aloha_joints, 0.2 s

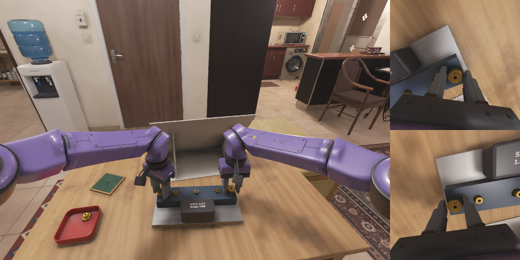R joints 115 22 57 77 93 90 -166, 571 -127 69, 0 0 -100, -6 100 0, 35. L joints 123 18 45 81 107 81 166, 556 120 68, -1 0 -100, 54 84 0, 35. Torso joints 574. Base. Camera 126 0 568, 86 0 -50, 0 -100 0
[2.151, 0.314, 0.794, 1.409, 1.868, 1.418, 2.896, 0.38, 2.012, 0.390, 0.987, 1.341, 1.626, 1.564, -2.900, 0.38, 0.574, 0.000, 0.000, 0.000]

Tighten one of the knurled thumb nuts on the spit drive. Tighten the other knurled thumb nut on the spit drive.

[2.153, 0.314, 0.792, 1.410, 1.871, 1.416, 2.939, 0.00, 2.014, 0.393, 0.988, 1.347, 1.623, 1.563, -2.940, 0.00, 0.574, 0.000, 0.000, 0.000]
